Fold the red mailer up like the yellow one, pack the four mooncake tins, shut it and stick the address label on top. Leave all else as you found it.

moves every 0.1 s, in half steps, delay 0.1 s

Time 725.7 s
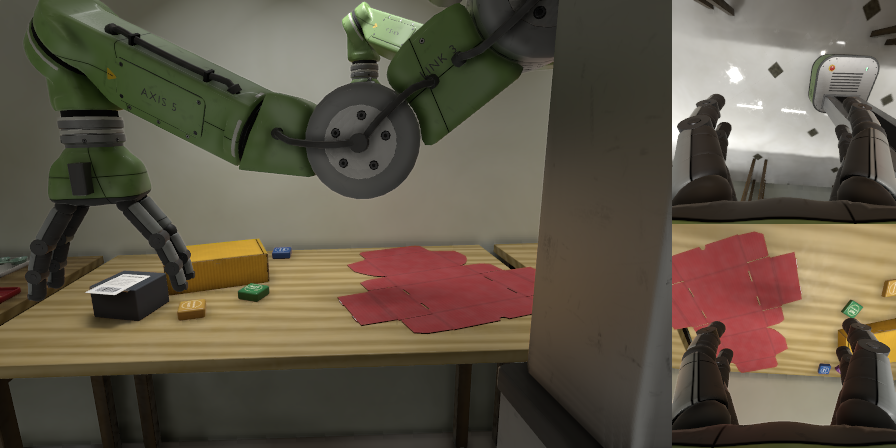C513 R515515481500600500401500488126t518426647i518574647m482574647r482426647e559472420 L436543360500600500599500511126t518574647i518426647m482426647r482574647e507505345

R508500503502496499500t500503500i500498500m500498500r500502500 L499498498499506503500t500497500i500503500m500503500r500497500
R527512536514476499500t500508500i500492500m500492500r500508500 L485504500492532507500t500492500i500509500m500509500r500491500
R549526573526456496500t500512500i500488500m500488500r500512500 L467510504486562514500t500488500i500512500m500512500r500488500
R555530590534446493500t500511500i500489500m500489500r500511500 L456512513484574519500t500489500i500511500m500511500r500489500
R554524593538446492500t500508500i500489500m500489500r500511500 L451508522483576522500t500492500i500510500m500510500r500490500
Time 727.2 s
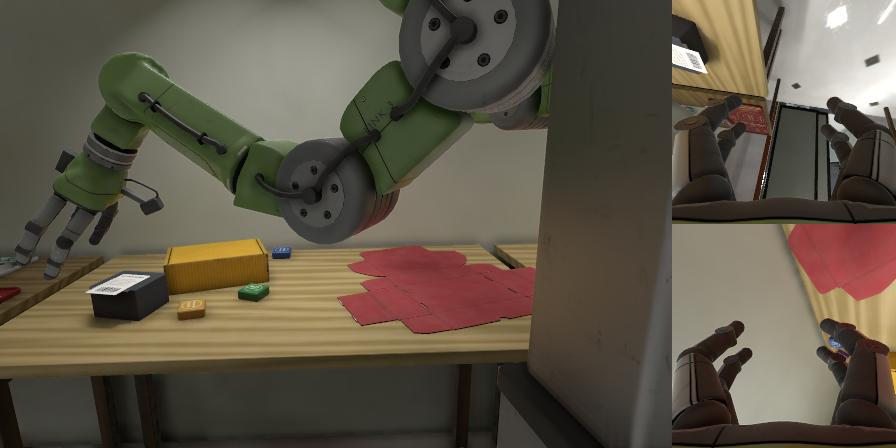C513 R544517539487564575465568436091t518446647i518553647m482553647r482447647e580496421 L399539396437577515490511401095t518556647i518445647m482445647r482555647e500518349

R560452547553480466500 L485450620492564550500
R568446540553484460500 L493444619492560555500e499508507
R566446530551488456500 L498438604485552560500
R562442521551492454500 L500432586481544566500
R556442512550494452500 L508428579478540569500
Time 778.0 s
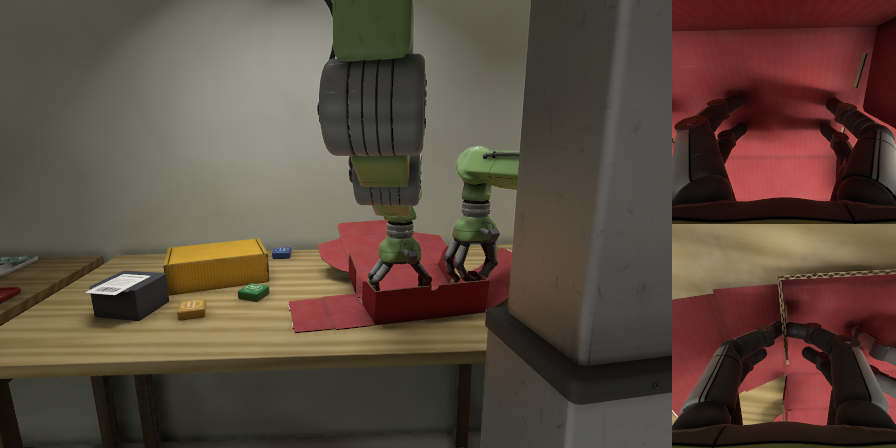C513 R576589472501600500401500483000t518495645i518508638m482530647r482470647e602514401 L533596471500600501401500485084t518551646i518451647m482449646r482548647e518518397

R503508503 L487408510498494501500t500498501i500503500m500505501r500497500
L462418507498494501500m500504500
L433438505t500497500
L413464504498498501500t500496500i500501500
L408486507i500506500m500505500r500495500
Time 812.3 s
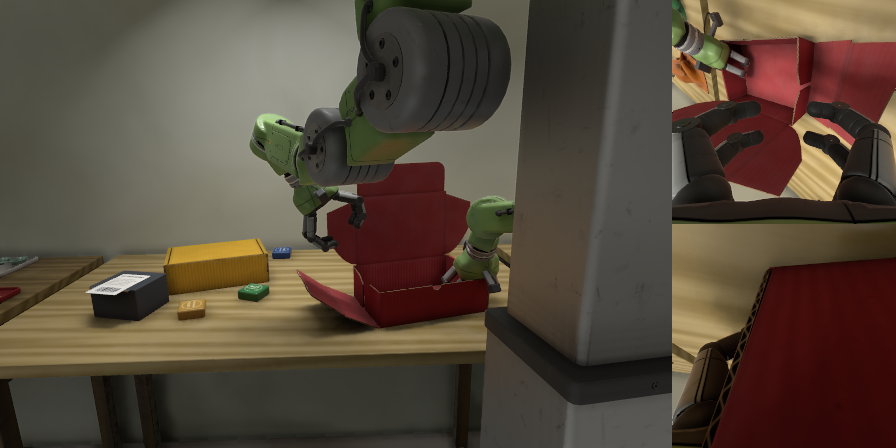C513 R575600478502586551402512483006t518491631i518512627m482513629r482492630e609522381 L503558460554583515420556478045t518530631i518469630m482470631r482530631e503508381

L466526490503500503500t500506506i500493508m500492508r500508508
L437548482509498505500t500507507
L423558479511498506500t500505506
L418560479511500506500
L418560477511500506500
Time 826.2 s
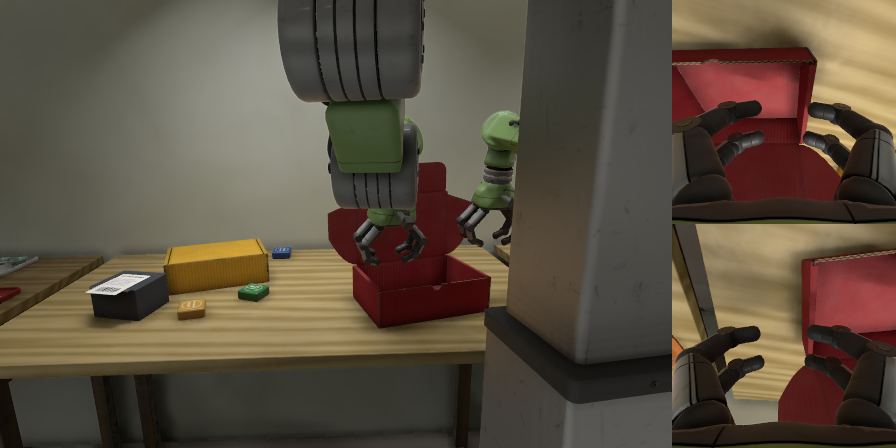C513 R595568480498600507401499486045t518469631i518530631m482531631r482470630e606506398 L533570451496598522402501481045t518531631i518470631m482470630r482530630e511513366

R611488518477522496500 L596502453502514499500
R611488518479522496500 L568502464502516499500
R603488515481520495500 L530500479502516499500
R561490508488512496500 L473500507502514499500m500499500r500501500
R520496501 L423500528501514497500
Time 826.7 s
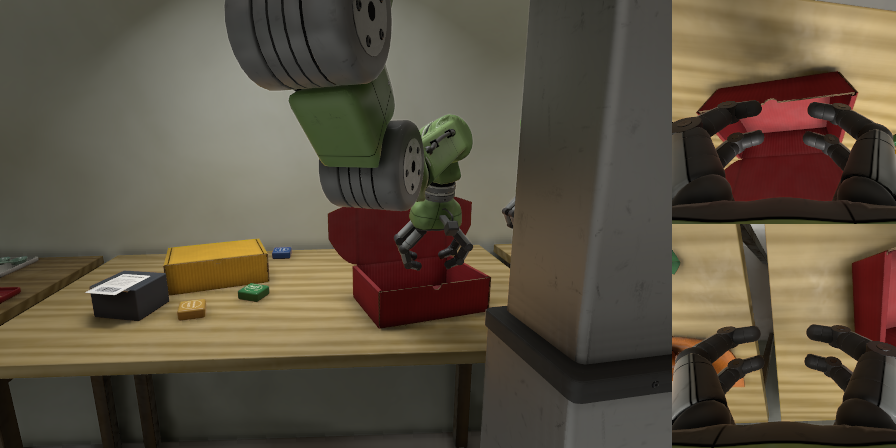C513 R618566484499600491400499502045t518469631i518530631m482531630r482469630e611501412 L540570448499597524400501495045t518531631i518470631m482470630r482530630e509513362

L399500538501514497500
L395500540503512501500
L396500541503512501500
L398502541503512501500
L399500543503512501500
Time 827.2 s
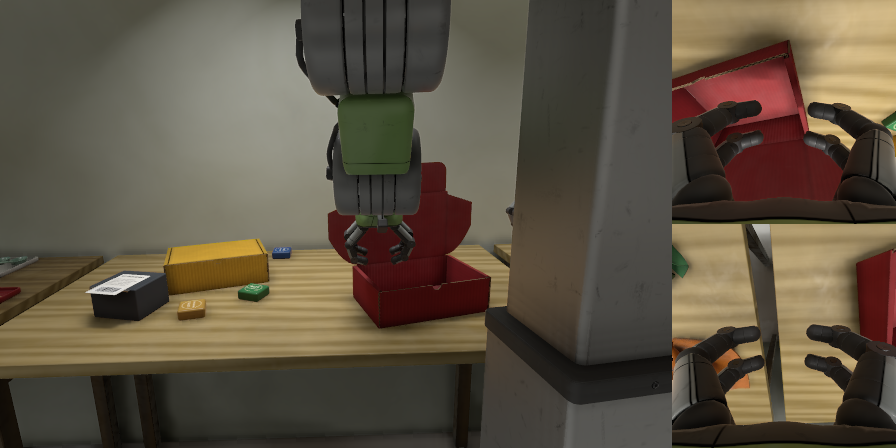C513 R618566483500600491400500501045t518469631i518530631m482531630r482469630e611501412 L515571458504597525400502507045t518531631i518470631m482469630r482531630e511515365

L399500543503512501500
L396498541503512503500
L396498541503512503500
L396500541503512501500
L398500541503514501500
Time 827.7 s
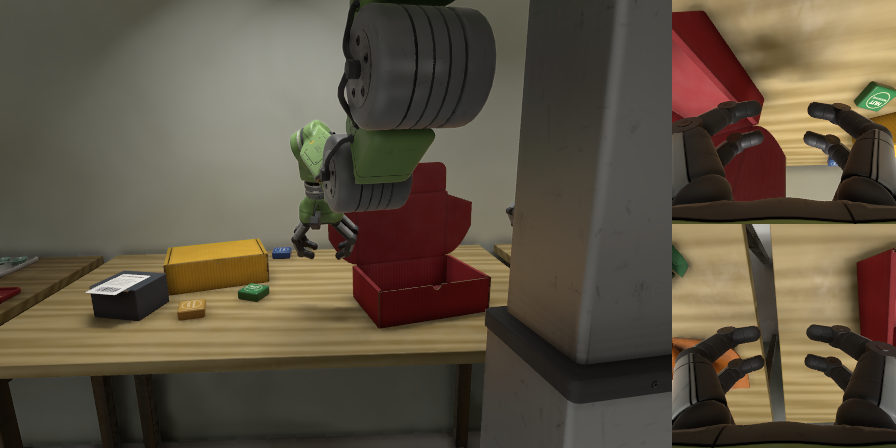C513 R618566484500600491400500501045t518469631i518530631m482531630r482469630e611501412 L487571470507596526402502519045t518531631i518470631m482469630r482531630e506516380

L399498543503514503500
L399498543503512503500
L399498543503512501500
L399498543503512501500
L397498543503512501500
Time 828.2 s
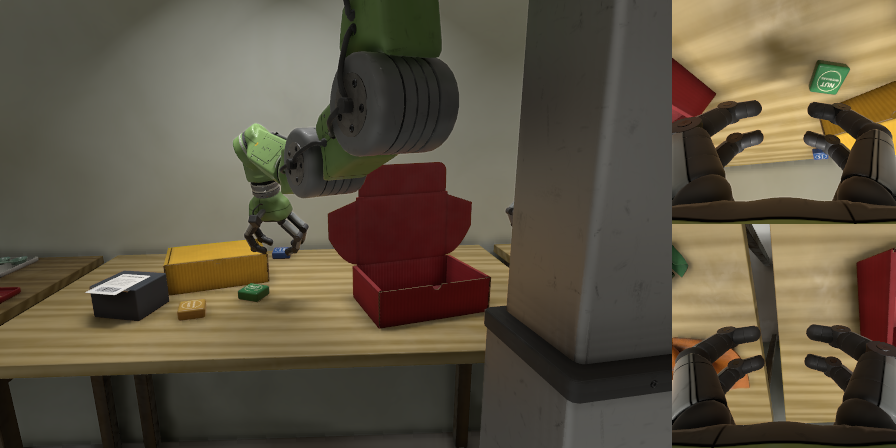C513 R618566484500600491400500501045t518469631i518530631m482531630r482469630e611501412 L459571482511596527405502531045t518531631i518470631m482469630r482531630e492513398

L404498540503510501500
L442496523501506504500
L481496507
R503498497
L506496498
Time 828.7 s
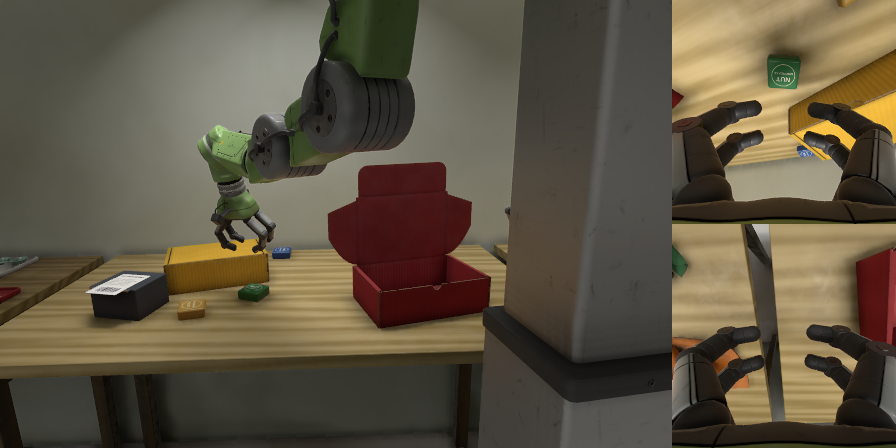C513 R618565484500600491400500501045t518469631i518530631m482531630r482469630e611501412 L446571487511596527407500536045t518531631i518470631m482469630r482531630e483508406

hold
hold
Lt500501502i500498502m500498503r500502503
Lt500510509i500489509m500489510r500511510
Lt500526516i500473516m500474516r500526516
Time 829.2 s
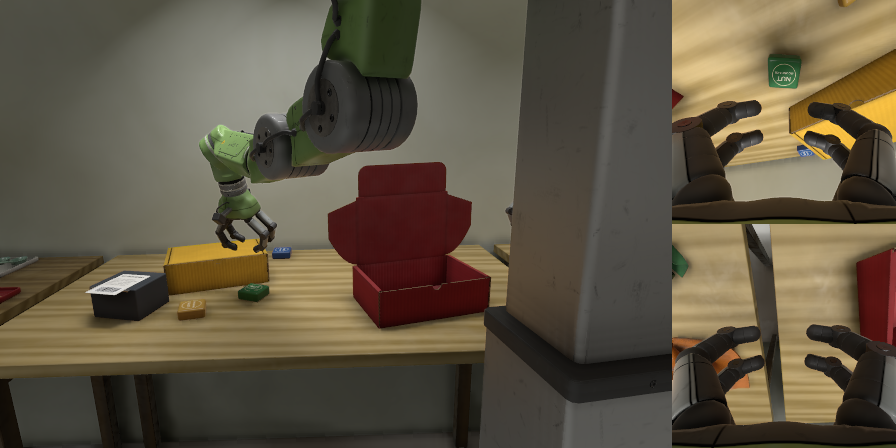C513 R618566484500600491400500501045t518469631i518530631m482531630r482469630e611501412 L446571487511596527407500536051t518533634i518467634m482466634r482534634e483508406

Lt500536514i500467514m500468514r500532514
Lt500529507i500472507m500472507r500528507
Lt500518501i500481501m500480501r500520501
Lt500508498i500490499r500510499
hold
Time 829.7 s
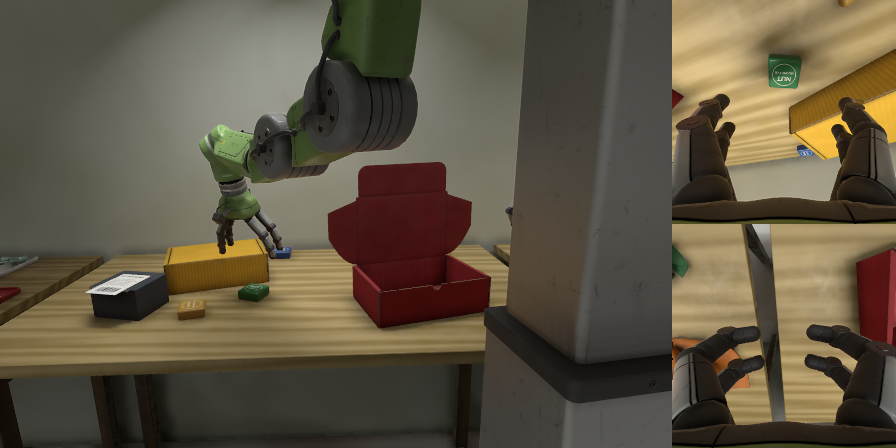C513 R618566484500600491400500501045t518469631i518530631m482531630r482469630e611501412 L446571487511596527407500536126t518572647i518427647m482427647r482573647e483508406

hold
hold
L501522497t500490500i500506500m500506500r500494500
L501544497t500486500i500511500m500512500r500489500
L501556497i500512500m500511500r500488500
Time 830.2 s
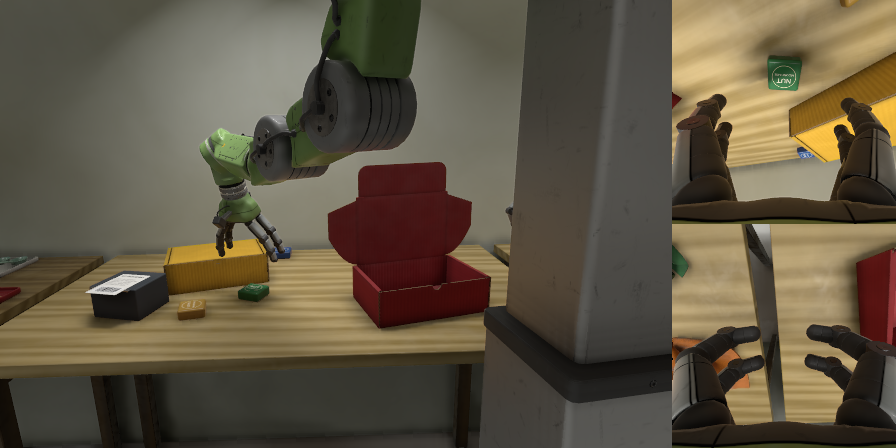C513 R618566484500600491400500501045t518469631i518530631m482531630r482469630e611501412 L446576487511596527407500536117t518565647i518432647m482432647r482568647e483510406

L499552498t500492500i500511500m500510500r500489500
L501534497t500495501i500511500m500511500r500489500
Lt500495501i500511500m500511500r500489500
Lt500495500i500504500m500510500r500496500
Lt500494500i500504500m500504500r500496500
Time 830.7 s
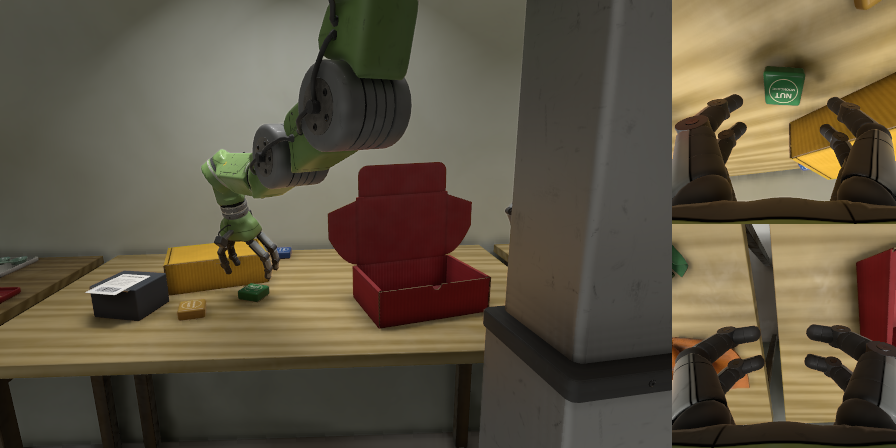C513 R618566484500600491400500501045t518469631i518530631m482531630r482469630e611501412 L446584487511596527407500536090t518554647i518448647m482449647r482552647e483512407

L501498497t500498500i500501500m500500499r500499500
Lt500501500i500508500m500506500r500492500
Li500501500m500501500r500499500
Lt500499500
L501496497t500494500i500505500m500505500r500495500
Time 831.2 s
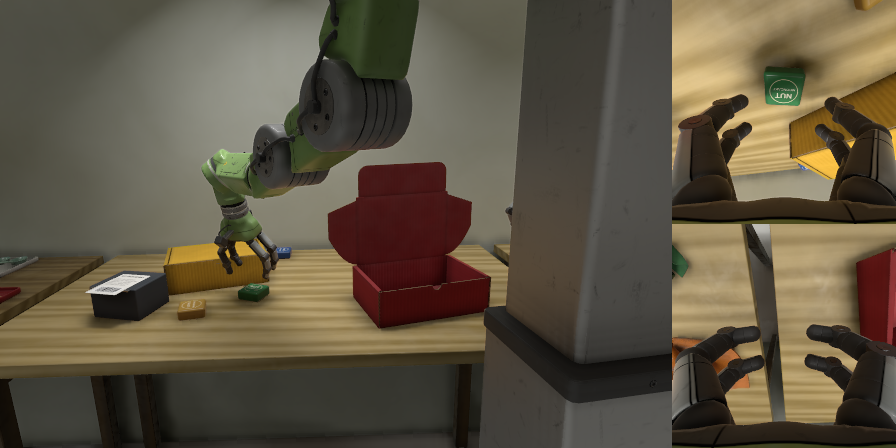C513 R618566484500600491400500501045t518469631i518530631m482531630r482469630e611501412 L446584487511596527407500536086t518553647i518451647m482451647r482549647e483512407

Lt500497500i500500499m500499500r500500499
L501498497t500497500i500503500m500503500r500496500
Li500497500m500497500r500503500
L501512497500502500500i500498500
L502536499500504500500
L502550499500504500500r500501500
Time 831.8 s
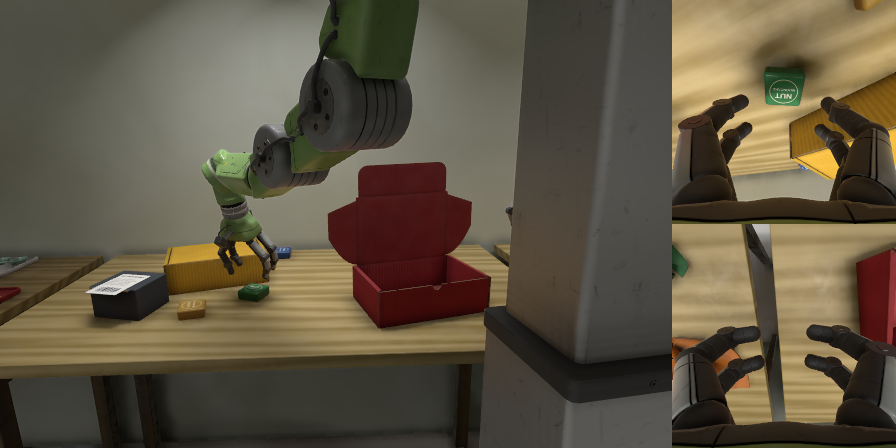C513 R618566484500600491400500501045t518469631i518530631m482531630r482469630e611501412 L446586487511596527407500537081t518549647i518452647m482452647r482548647e482513408

L502550499500504500500
L502542499
L501534497
L501522497
hold
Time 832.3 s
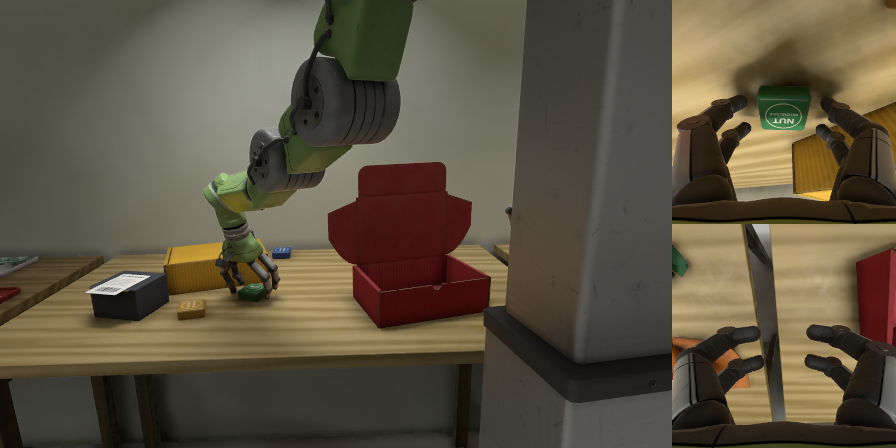C513 R618566484500600491400500501045t518469631i518530631m482531630r482469630e611501412 L446598487512596526408501539082t518548647i518451647m482451647r482549647e480514410

L503502497t500501500
hold
hold
Lt500494500i500506501m500505500r500495500
Lt500489500i500512501m500510500r500489500
Lt500488500m500511500r500488500
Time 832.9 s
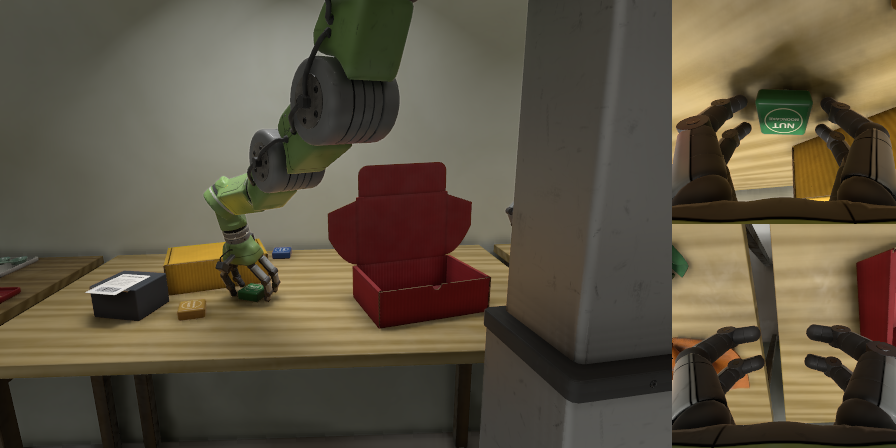C513 R618566484500600491400500501045t518469631i518530631m482531630r482469630e611501412 L446598487512596527408500539077t518545647i518452647m482455647r482545647e480514410

Li500512500m500512500r500488500
Lt500491500i500512500m500511500r500490500
Lt500495500i500512500m500505500r500495500
Lt500495500i500505500m500500499r500500499
Lt500500499i500505500
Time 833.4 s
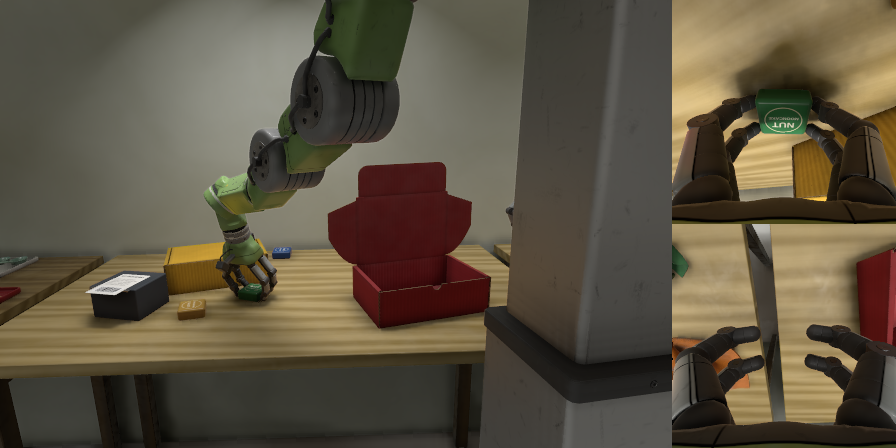C513 R618566484500600491400500501045t518469631i518530631m482531630r482469630e611501412 L446598487512596527408500539056t518535647i518463647m482463647r482535647e480514410

Lt500494499i500507499m500509499r500492499
Lt500488497i500515497m500518497r500483497
Lt500483496i500522495m500524495r500477495
Lt500485496
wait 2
L501478497
Re501520502 L501434497
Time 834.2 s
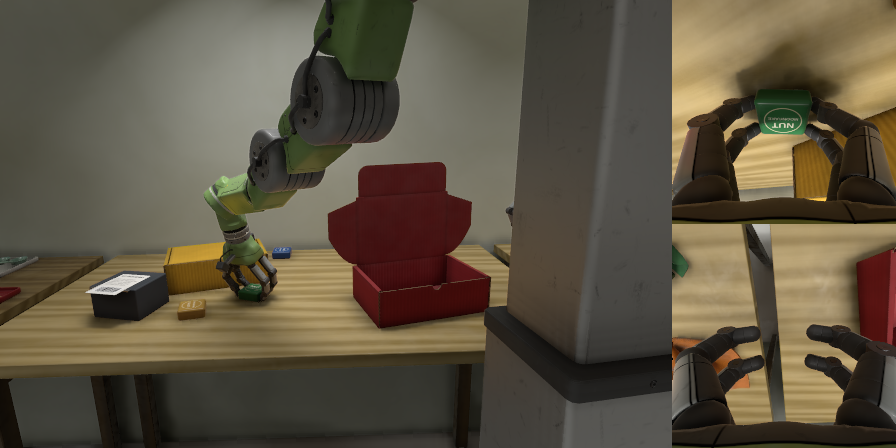C513 R618566484500600491400500501045t518469631i518530631m482531630r482469630e611501412 L446597487512596526408501539053t518533646i518465646m482465647r482533646e481514409

L501396497
L507386491498500501500
L524402473491496499500
L547430451481492497500
L565460436475490497500
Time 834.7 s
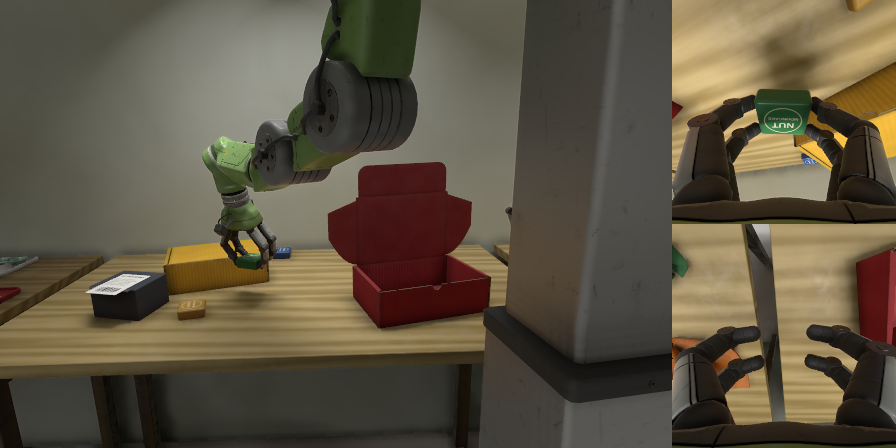C513 R618566483500600491400500501045t518469631i518530631m482531630r482469630e611504412 L450574483511597523407502537053t518533646i518465646m482465647r482533646e487510403

L574482427475486497500
L584494430480484497500
L591498438488484498500
L599498450494482500500
L604498465497482503500
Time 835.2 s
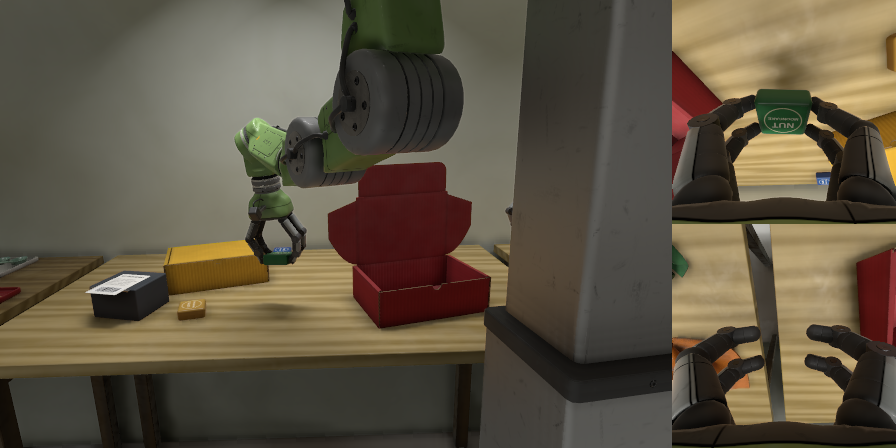C513 R618566484500600491400500501045t518469631i518530631m482531630r482469630e611504412 L472570465510599509403508523053t518533646i518465646m482465647r482533646e501511389

L607498477499482503500
L610500484499480503500
L612500494501480502500
L610498501507482501500
L608498511516482502500
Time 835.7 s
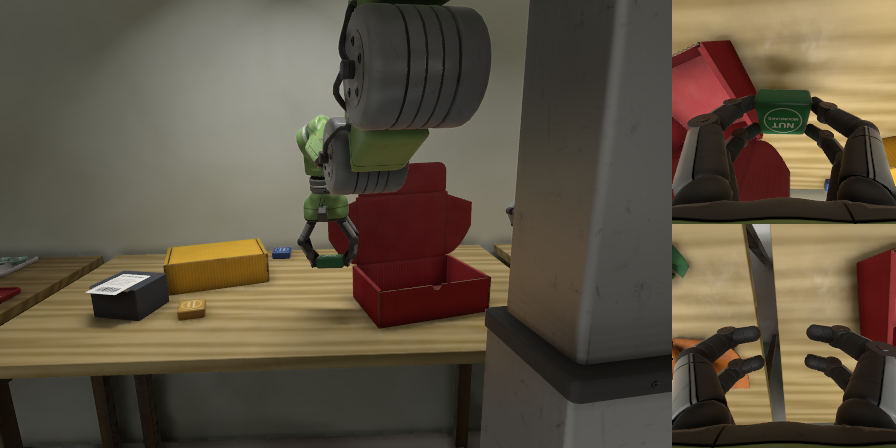C513 R618566484500600491400500501045t518469631i518530631m482531630r482469630e611504412 L501570462504599511400503505053t518533646i518465646m482465647r482533646e510511377

L603498521526482505500
L601500531526482505500
L600498535518482502500
L602498539509484501500
L602498541504484499500
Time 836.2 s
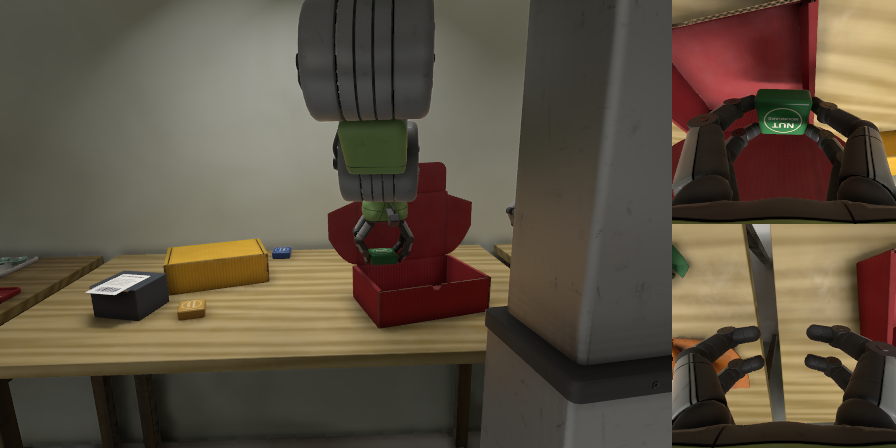C513 R618565483500600491400500501045t518469631i518530631m482531630r482469630e611504412 L529570470496596528401499488053t518533646i518465646m482465647r482533646e515513379

L601498542502482499500
L600498540502482499500
L578496527501488497500
L537496511501494497500
hold
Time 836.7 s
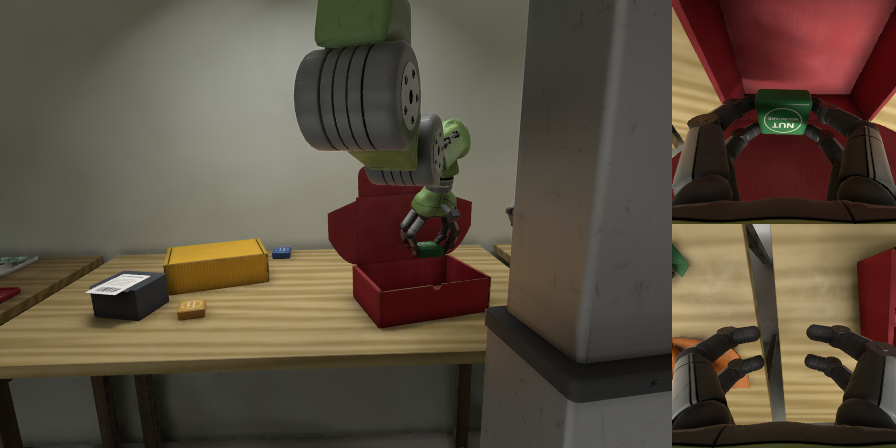C513 R618566484500600491400500501045t518469631i518530631m482531630r482469630e611504412 L553570480492596528404500474053t518533646i518465646m482465647r482533646e524510392

hold
hold
hold
hold
L497498499
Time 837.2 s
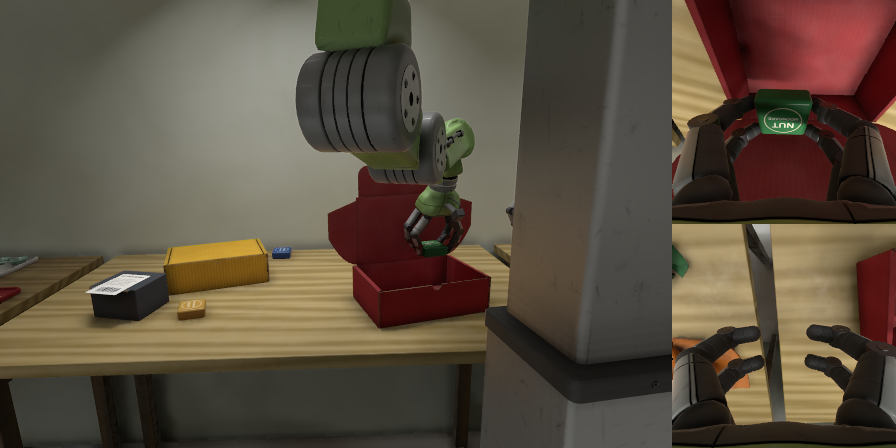C513 R618566484500600491400500501045t518469631i518530631m482531630r482469630e611504412 L553570480492596528404500473053t518533646i518465646m482465647r482533646e524510392

L497498499
hold
hold
L495542509500502500500
L494586517
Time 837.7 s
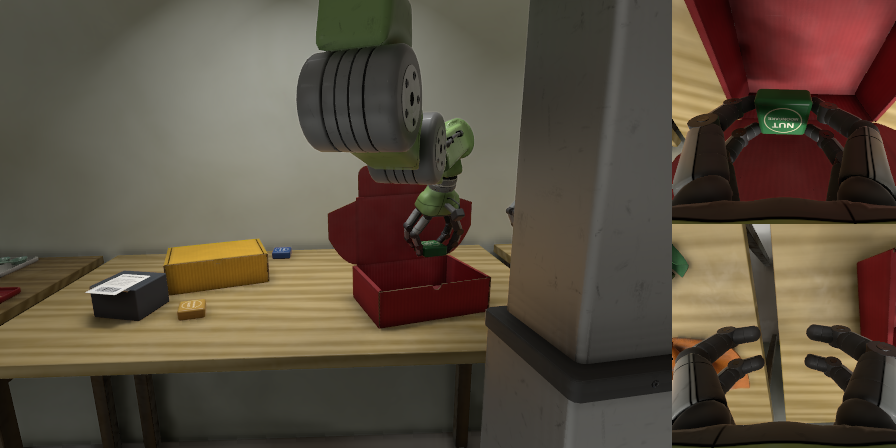C513 R618566483500600491400500501045t518469631i518530631m482531630r482469630e611504412 L552574481493596528403500474053t518533646i518465646m482465647r482533646e524511393

L493602514
L496592506
L497564499
L499534496
L499522496
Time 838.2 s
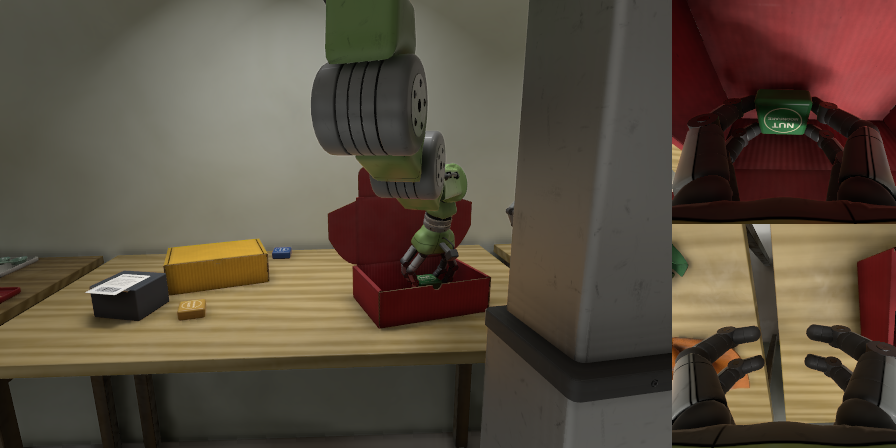C513 R618566484500600491400500501045t518469631i518530631m482531630r482469630e611504412 L552594483492596528403500474053t518533646i518465646m482465647r482533646e525516397

L499520498
L499512498
hold
L499500498
hold
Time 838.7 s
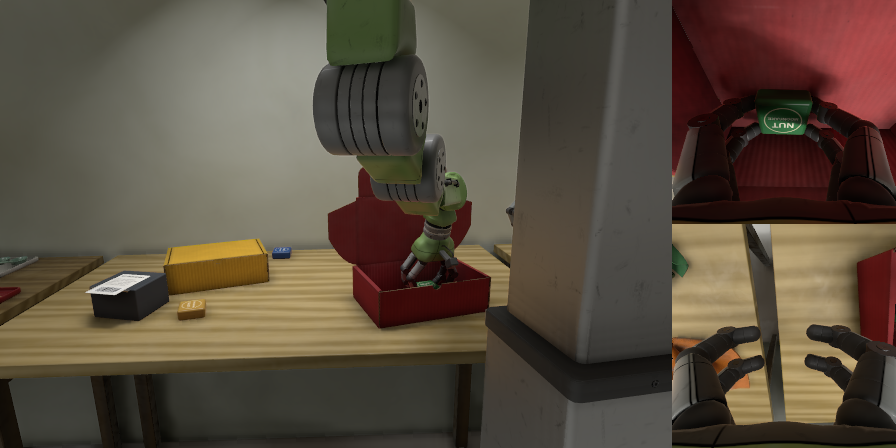C513 R618566484500600491400500501045t518469631i518530631m482531630r482469630e611504412 L552597483493596528403500474053t518533646i518465646m482465647r482533646e525517397

Lt500490498i500516497m500517497r500484497
Lt500496499i500506499m500506499r500494499
Lt500501500i500499500m500499500r500501500
Lt500501500r500501500
Lt500501500i500498500m500498500r500501500
Lt500502500i500497500m500498500r500502500
Lt500505500i500494500m500495500r500506500
Lt500505500i500494500
Li500493500m500498500r500504500
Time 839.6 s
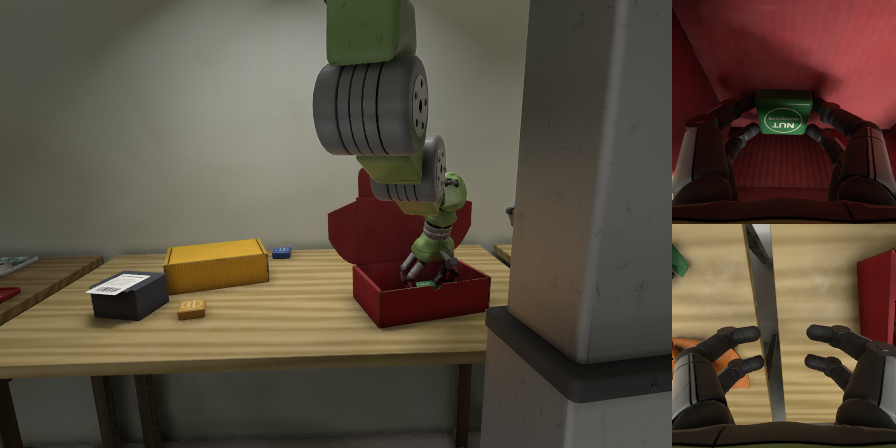C513 R618566484500600491400500501045t518469631i518530631m482531630r482469630e611504412 L552597483493596528403500474062t518538646i518461646m482460647r482538646e525517397

Li500495501
Li500496501
hold
L499492498
L499454498
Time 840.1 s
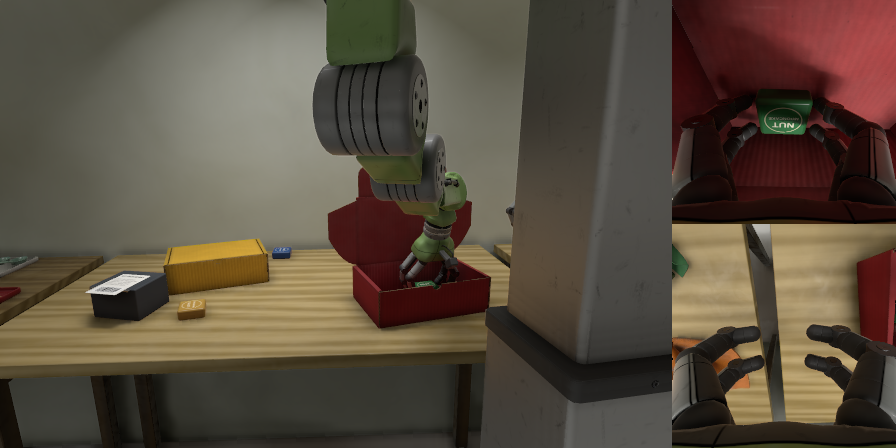C513 R618566484500600491400500501045t518469631i518530631m482531630r482469630e611504412 L552597483493596528403500474069t518541646i518455647m482459647r482541646e525517397

L499414498i500502500
L493394494i500504500
L481396486
L454422471
L427454458496500501500
